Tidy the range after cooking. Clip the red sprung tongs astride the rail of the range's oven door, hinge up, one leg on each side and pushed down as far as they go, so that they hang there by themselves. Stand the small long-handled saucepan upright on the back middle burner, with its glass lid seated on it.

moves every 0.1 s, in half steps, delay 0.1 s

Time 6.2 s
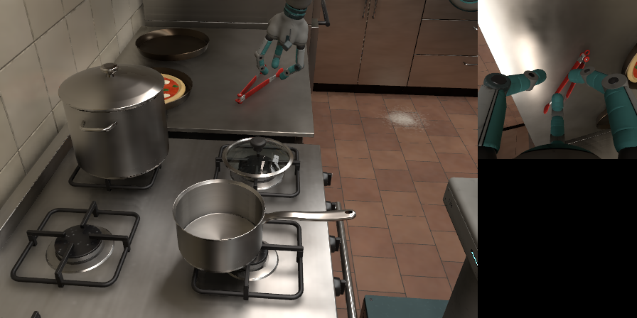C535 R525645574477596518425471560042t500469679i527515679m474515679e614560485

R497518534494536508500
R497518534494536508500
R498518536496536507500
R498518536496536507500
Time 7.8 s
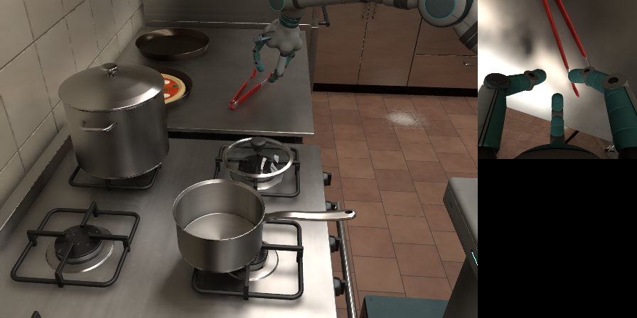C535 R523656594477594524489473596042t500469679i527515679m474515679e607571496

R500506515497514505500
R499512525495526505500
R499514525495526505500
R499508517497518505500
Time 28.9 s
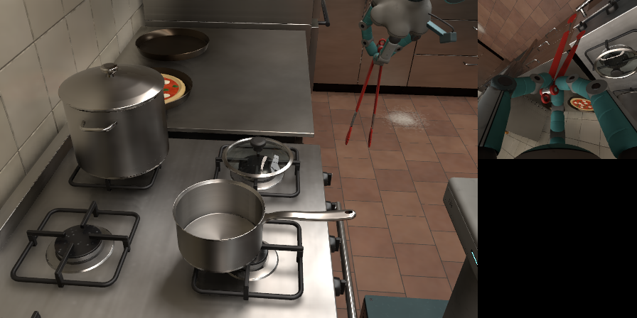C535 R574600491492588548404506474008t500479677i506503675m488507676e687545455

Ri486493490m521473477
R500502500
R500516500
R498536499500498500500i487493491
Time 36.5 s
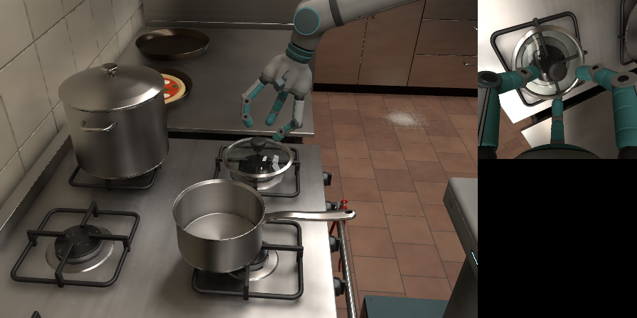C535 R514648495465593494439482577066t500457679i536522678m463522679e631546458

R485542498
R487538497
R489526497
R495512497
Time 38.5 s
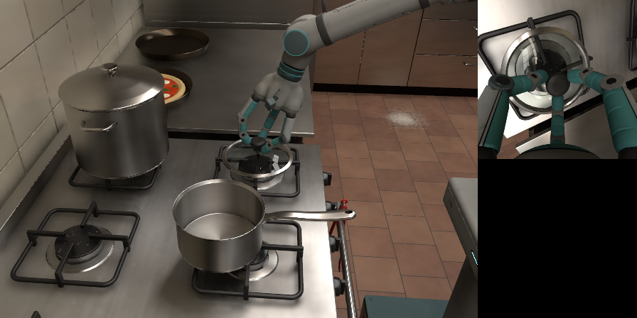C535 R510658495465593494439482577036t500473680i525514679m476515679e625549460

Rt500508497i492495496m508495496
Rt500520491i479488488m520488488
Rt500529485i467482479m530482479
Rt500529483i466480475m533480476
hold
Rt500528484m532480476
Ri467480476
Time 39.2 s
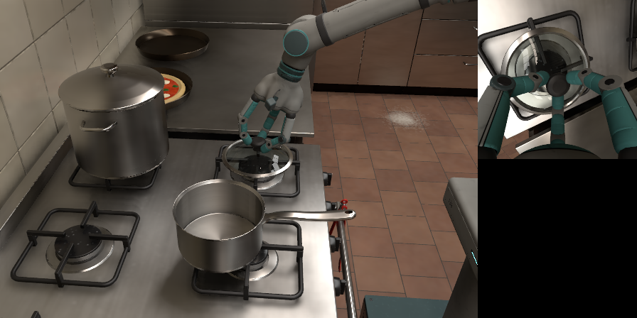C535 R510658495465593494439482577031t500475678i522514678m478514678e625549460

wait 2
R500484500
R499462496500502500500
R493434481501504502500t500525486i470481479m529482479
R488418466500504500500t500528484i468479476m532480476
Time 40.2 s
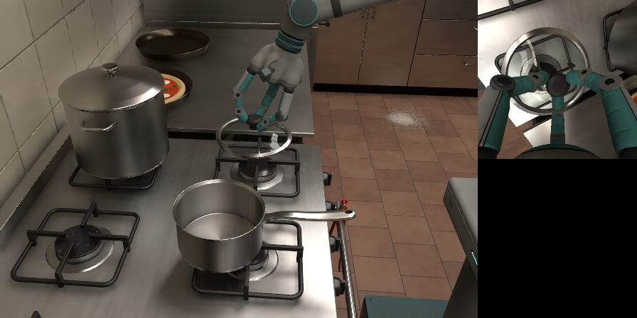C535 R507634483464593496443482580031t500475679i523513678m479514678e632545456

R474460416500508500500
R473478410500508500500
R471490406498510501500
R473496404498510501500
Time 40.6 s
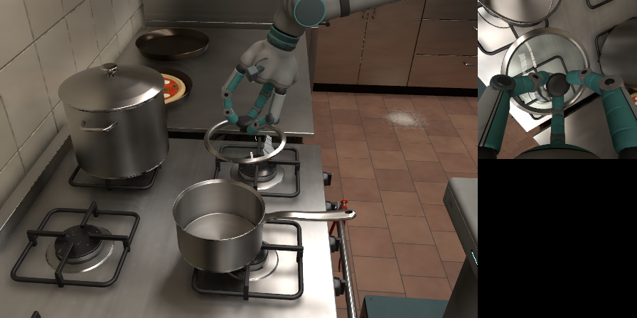C535 R501627464464593499449482584031t500475679i523513678m479514678e632545451

R473496404498508501500
R473498404500508500500
R473498404501508502500
R471498404499508502500
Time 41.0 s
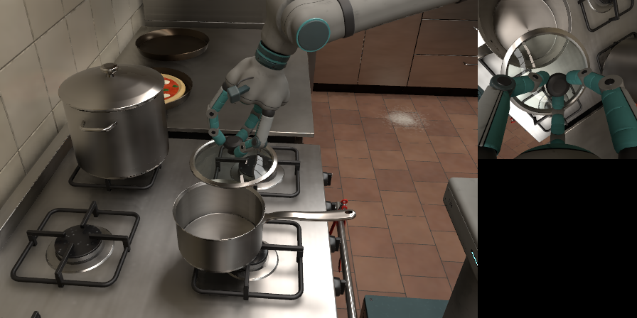C535 R495627443465594502455482588031t500475679i523513678m479514678e627547446

R472496408498508501500
R476500413498508501500
R483508440
R492518471
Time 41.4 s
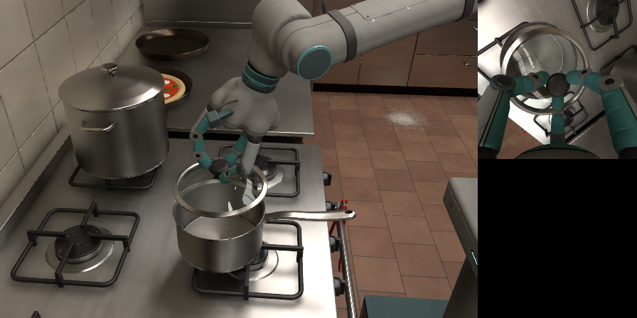C535 R489627423465593503461482590031t500475679i523513678m479514678e620550439

R498514492
hold
hold
hold
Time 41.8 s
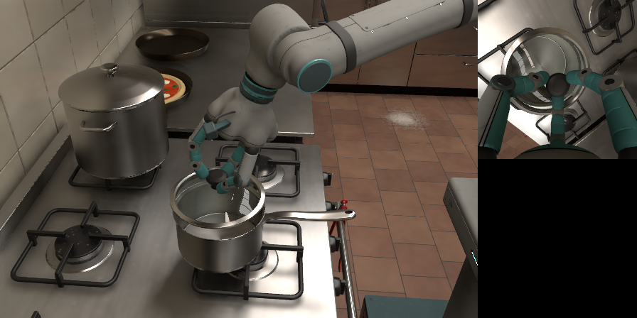C535 R489630421464593503461482590031t500475679i523513678m479514678e619551438

R502508499
R504518499500502500500
R502522501
R501518502
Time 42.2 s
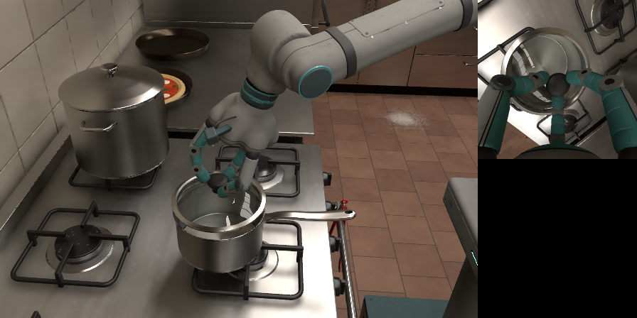C535 R489633421464593503462482591031t500475679i523513678m479514678e619551438

R502518499
R502516499
hold
R500500500
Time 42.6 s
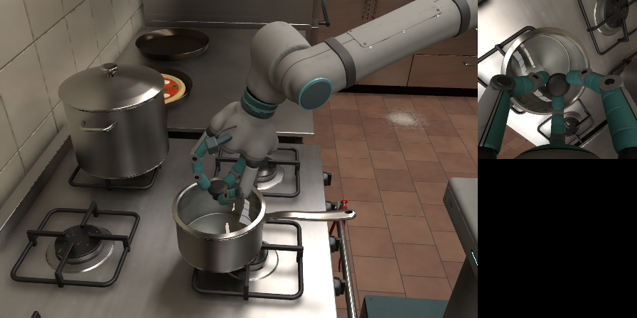C535 R489636421464593503462482591031t500475679i523513678m479514678e618551438

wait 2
R500502500t500514493i483488490m517489490
Rt500499500i499500500m501500500
Rt500498500i502501500m498501500
Rt500496500i503502500m497502500
Rt500490500i509505500m491505500
Rt500487500i511506500m488506500
Rt500491500i508505500m487506500
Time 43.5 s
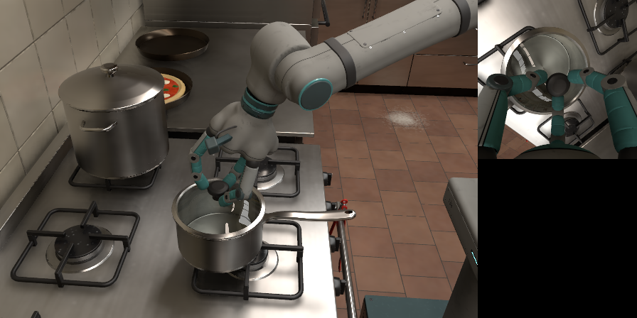C535 R489636421464593503462482591045t500467679i528517679m473517678e618551438

Ri503502500m493503500
Rm499500500
hold
Ri500499500m502498500
hold
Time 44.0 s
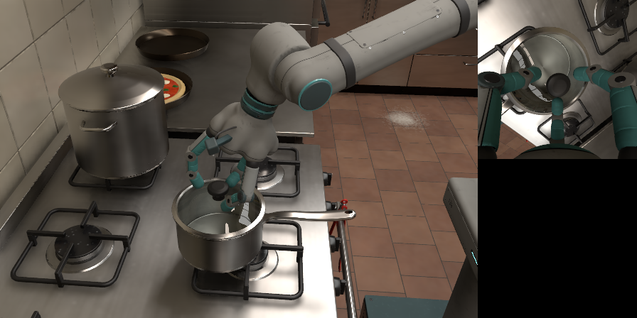C535 R489637421464593503462482591059t500461679i534520679m466520678e618552438

hold
R502482499
R506466500501500502500t500505500i496498500m503498501
R522456498502500508500
R541462497502500514500t500505500i496498500m504498500
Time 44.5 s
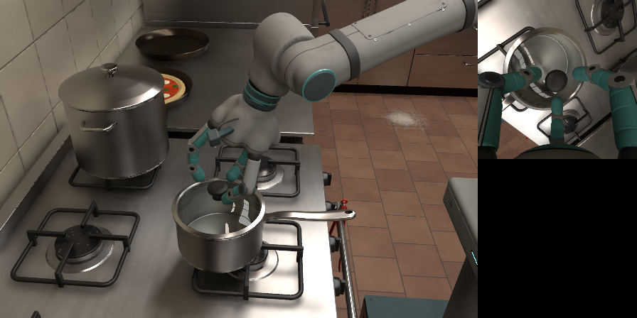C535 R490632421463593503462481591055t500463679i533518679m467519679e620551438

R555476495504500522500t500505500i496498500m505498500
R562498493505500526500t500503499i497498499m504498498
R566508492504500528500t500501500i499500500m501500500
R567508494504500530500t500505498i493496497m507496497
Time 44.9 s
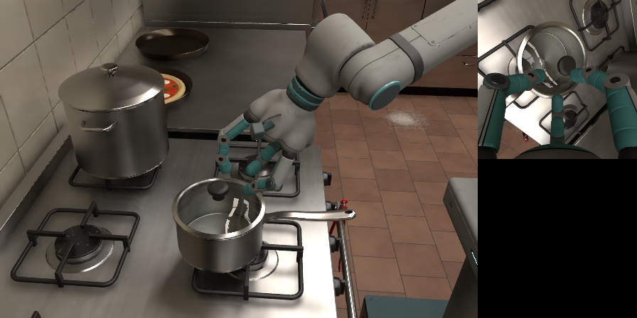C535 R502628420448585506466473590044t500469678i528516678m472516678e638545443

R565512494506500527500t500501501i499499501m501499501e583490537
R559518494505500526500t500507498i492495497m508495497
R552524494503500526500t500498501i502501501m498501501
R543532496503500526500i502501501m498501501
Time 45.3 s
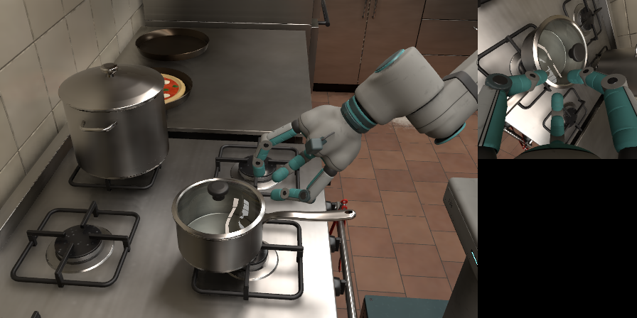C535 R515630419431572510473463589035t500473678i524513677m477513677e656543451

R534540497503500524500
R528540496502500520500
R520532498502500514500e520530511
R512518499501498510500
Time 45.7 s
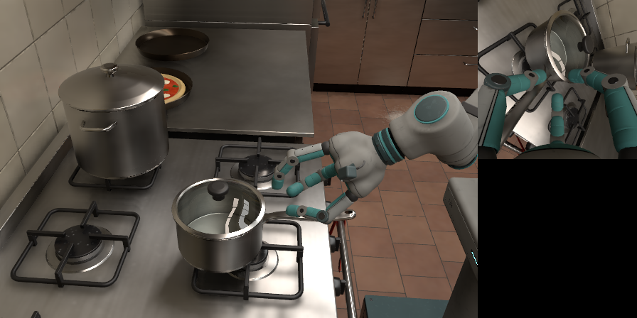C535 R522638418420559512481456588041t500469679i527515679m474515679e664548455

R504506499
hold
hold
hold
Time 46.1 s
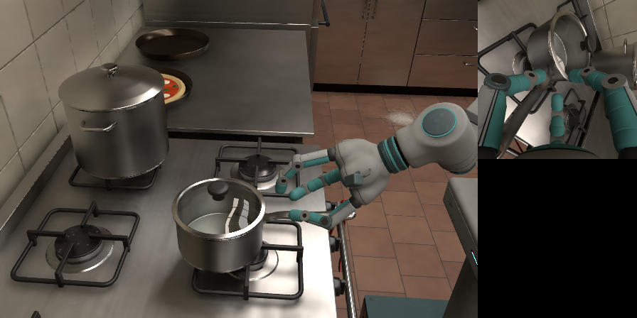C535 R523640418418556511481456588042t500469679i527515679m473515679e666551456

hold
R498514501e498512499
R498528501e498526499
R496538501e498538499
R494542502t500505500i496498500m504498500e498544499
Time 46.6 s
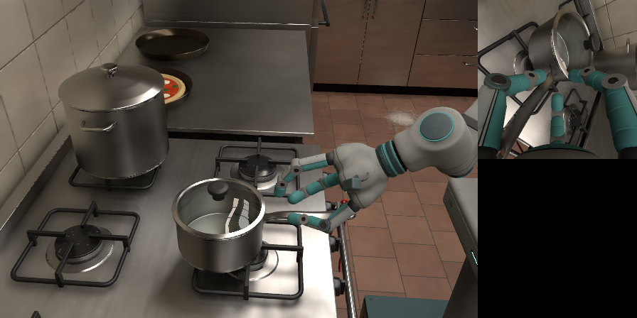C535 R523643418418557511481456588042t500469679i527515679m473515679e666554456

R494538502e495540497
R492528500t500505500i496498500m504498500e495532497
R487516499t500503499i496498498m504498498e493522496
R486506502t500509496i488493494m512493494e493514496
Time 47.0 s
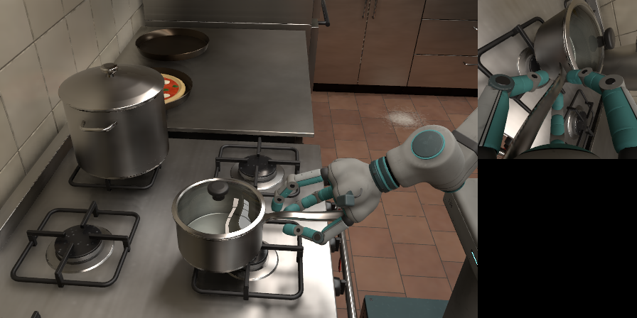C535 R521651418418557511481456588033t500474679i523513679m477513679e664562455

R490500503t500503499i496497498m504498498
R496500501t500507497i491495496m509495496
Rt500509496i488493494m511494494
Rt500500502i506504503m498501503
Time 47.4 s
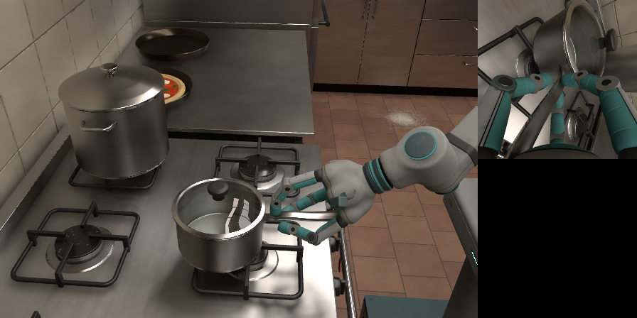C535 R519652418419557511481456588019t500480677i516509676m484509675e663563454

Rt500497504m492505505
Rt500496502i500500501m499501501
Rt500511494i482490491m516491491
Rt500522486i469482479m529483479
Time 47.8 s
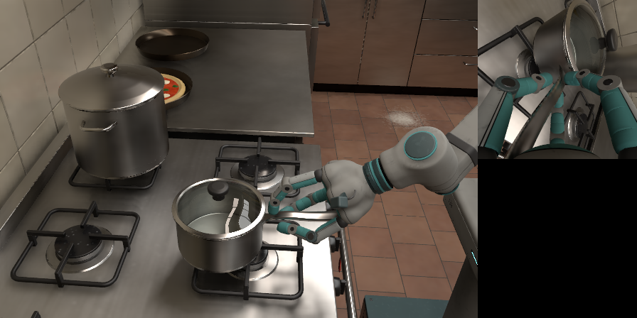C535 R519652418419557511481456588023t500480678i520512678m481511678e663563454

Rt500500502i505503502m499501503
Rt500499501i496499498m502500500
Rt500508495i484492490m514494491
Rt500519487i472484479m526486479
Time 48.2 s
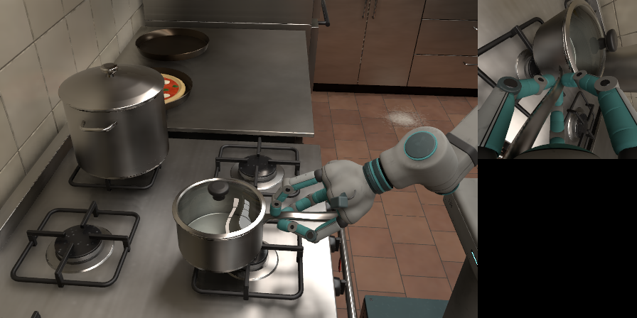C535 R519652418418557511481456588010t500486676i515508676m488506676e663563454

Rt500519488i472484479m526486479
hold
Rt500517489m525488481
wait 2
R502490499
R502478499e510502506
R499466498e515506508
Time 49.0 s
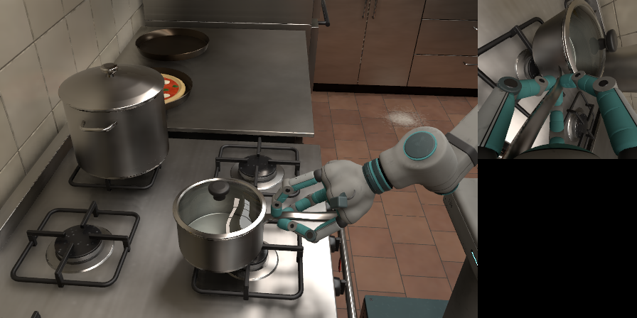C535 R519652418419557511481456588007t500487675i513507675m488505675e663563454

R499460498e515504510
R499460498t500519488i476487481m527491480e515506510
R500464500e513508509
R500474500500502506500
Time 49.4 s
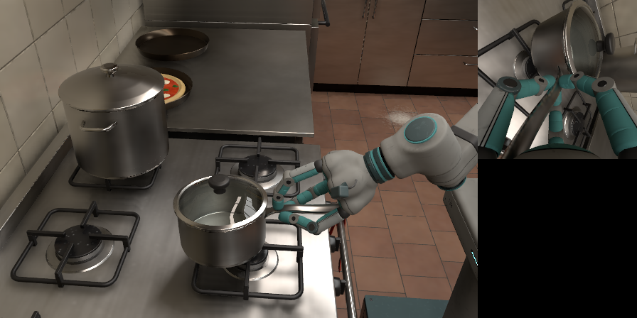C535 R519646418420559511480457588007t500486675i512506675m487503675e665563456

R502486499500502508500
hold
hold
R500492500500500508500
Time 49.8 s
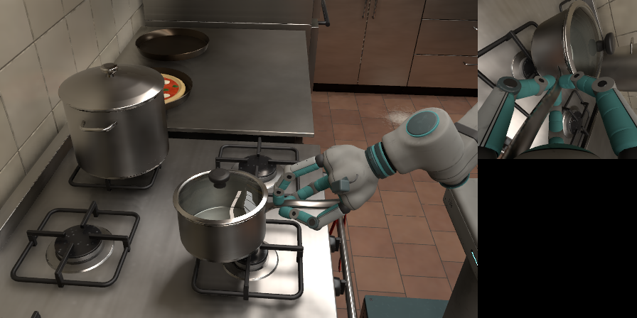C535 R519644418419558511481457588007t500486675i512506675m487503675e666563456

hold
R490492501502500508500
R469488502502500508500
R447486505500500508500m528492480
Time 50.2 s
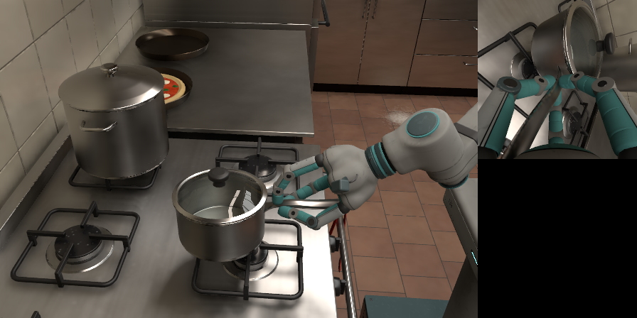C535 R518644418419557511481456588007t500486675i512506675m487503675e666564456

R427484506
R413486508
R407488510
R405490510
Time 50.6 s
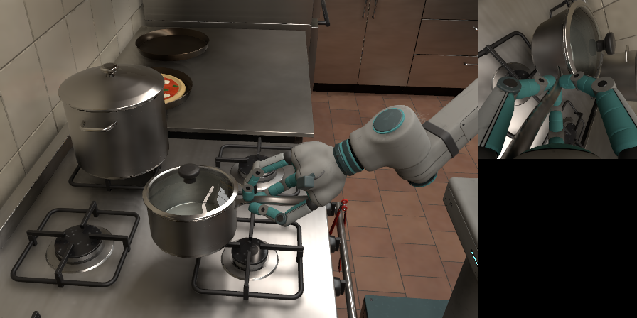C535 R502642419419557511482456588007t500486675i512506675m487503675e654564450

R405492508
R405490508
R405492508
R403488509t499519488i477486482m528493480e424530482
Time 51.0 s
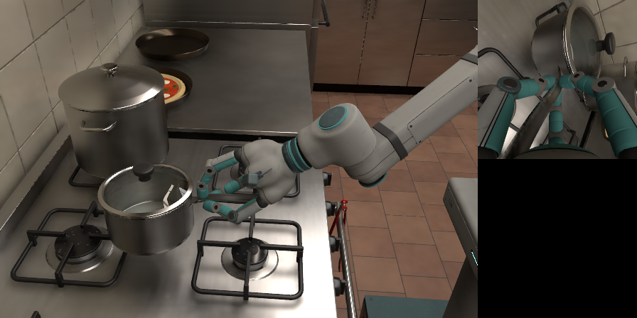C535 R478643422419557512482456588007t500486675i512506675m487503675e632567443

R403490509e427544483
R407488508e433558484
R410488507e435564485
R417492507e440560486
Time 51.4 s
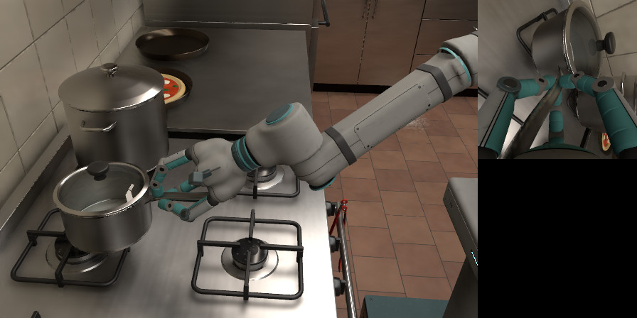C535 R457643424419558511481456588007t500486675i512506675m487504675e615575439

R433502506e447552490
R454512505e463544494
R475520501t499519488m529493480e481538499
R492522500t499519488e496534501
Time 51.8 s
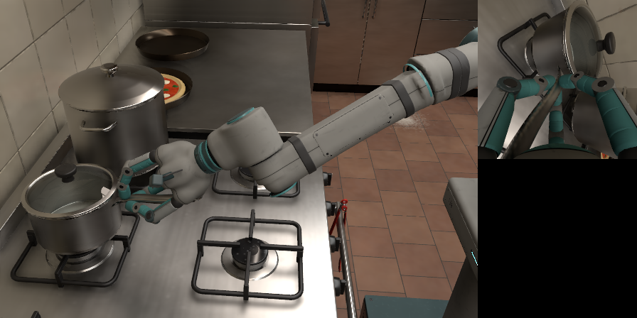C535 R445646425419557512481456588007t500486675i512506675m487504675e606581437

R500520500t499519488e502532501
R500512500t499519488e502526501
Rt499519488i476486481m528493480e502520499
Rt499519488e500514500
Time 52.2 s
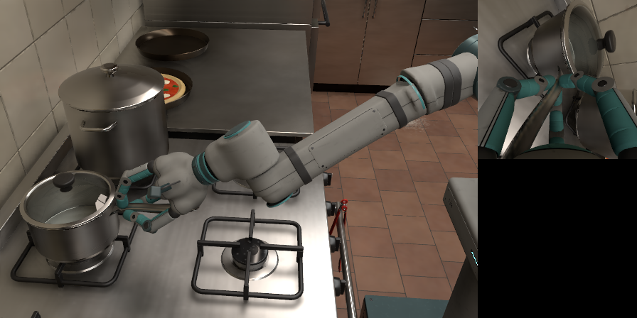C535 R444652425418556512482456588007t500486675i513506675m488504675e605585437

Rt499519488e499512498
Rt499519488e499512498
Rt498519488e499512498
Rt498519488e499512498
R498502501499500498500t499512493i484491489m517495489e499512498
Rt500502499i497498499m503499499
Rt500498500i501500500m499501500
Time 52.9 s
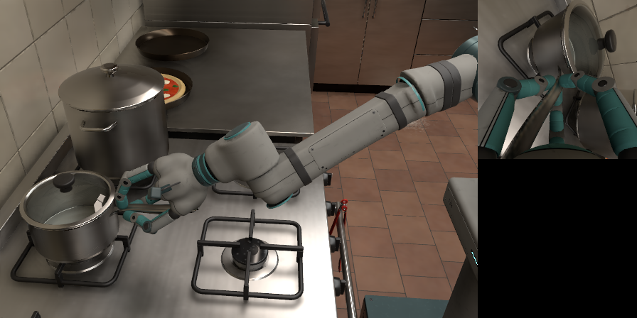C535 R444652425419557511482456588007t500487675i513506675m488504675e605586437

Rt500496500i503501500m497502500
Rt500493500i506504500m493505500
Rt500490502i508506502m491508502
Rt500491503i508506503m491507503
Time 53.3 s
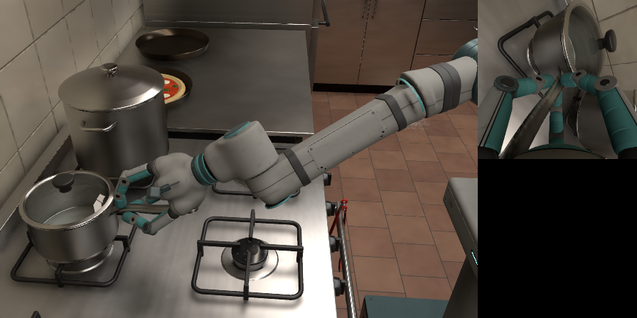C535 R444652425418557511482456588015t500482676i516507675m485506675e605587437

Ri505504503
R504498501
R516490499m499501501
R526472497t500499500
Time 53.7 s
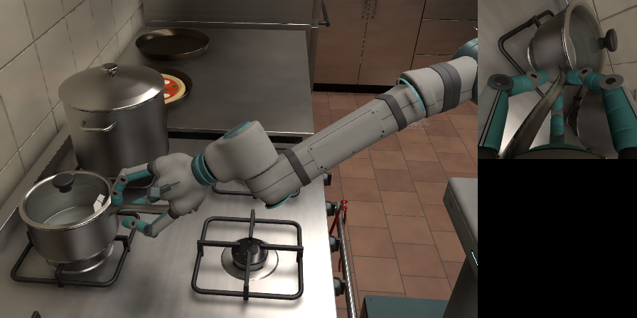C535 R444652425419557512482456588034t500473678i524513678m476513678e606586437

R528446496
R534430495499500498500t500490500i508505500m492505500
R548426493500500494500t500483500i515509500m485509500
R560428491499500490500
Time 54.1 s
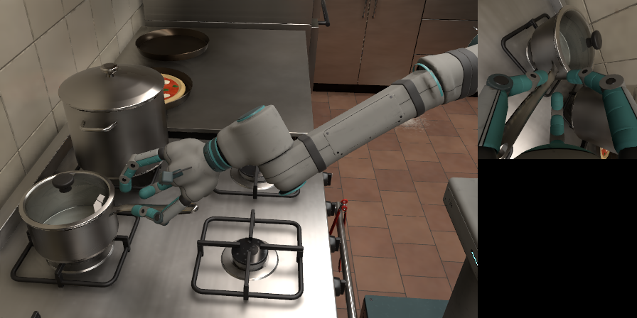C535 R451642424418557511482456588038t500471679i525514679m475514679e613580438

R570434491498500486500
R574440489497500482500
R570444489499500482500m499501500
R562452491499500484500
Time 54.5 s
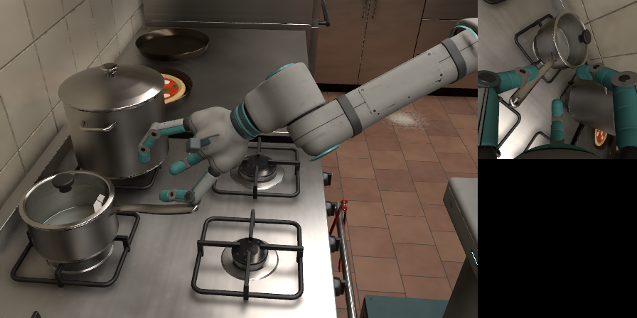C535 R466627422423563510478459589069t500456679i539522679m461522679e624567440

R546468493499500488500
R526480495
R510492497
hold
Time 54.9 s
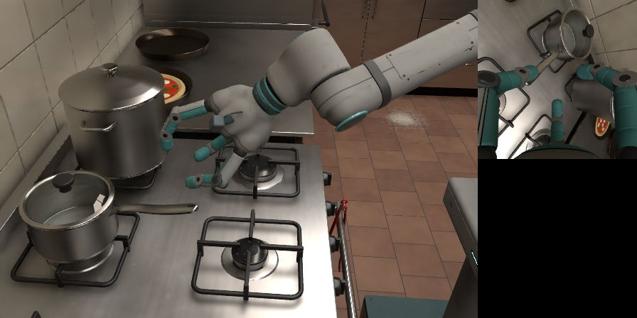C535 R476620420428569509474461589070t500456679i539522679m461522679e631561441

hold
R500500500499500498500
hold
hold
